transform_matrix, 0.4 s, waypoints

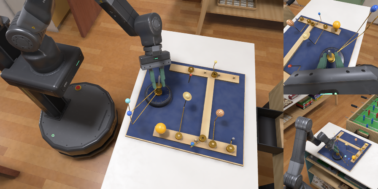R 598 -25 98, 32 -55 -77, -86 -50 0, 25. Camera 682 -452 758, -18 48 -86, 96 28 -4
matrix: 0.386 -0.865 0.320 0.598 -0.665 -0.502 -0.553 -0.025 0.639 0.000 -0.770 0.098; gripper: 0.025

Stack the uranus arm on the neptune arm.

matrix: 0.382 -0.865 0.326 0.598 -0.666 -0.502 -0.552 -0.025 0.640 -0.006 -0.768 0.076; gripper: 0.037
